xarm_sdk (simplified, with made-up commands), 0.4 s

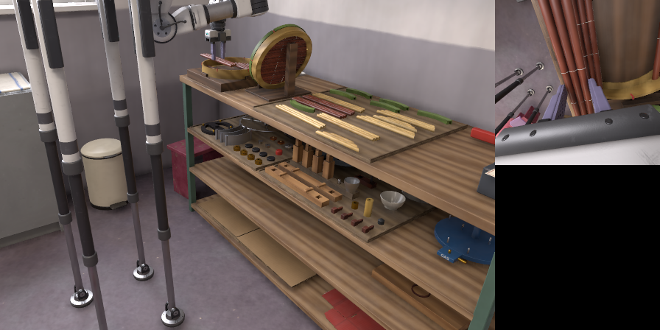R 645 278 957, -1 0 -100, 100 -1 -1, 38. Base. Camera -392 -1392 1365, 53 73 -44, 81 -58 2
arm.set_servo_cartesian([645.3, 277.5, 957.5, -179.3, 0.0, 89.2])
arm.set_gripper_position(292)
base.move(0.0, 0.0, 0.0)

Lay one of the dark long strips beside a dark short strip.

arm.set_servo_cartesian([751.9, 334.8, 953.4, -179.8, -0.2, 89.2])
arm.set_gripper_position(222)
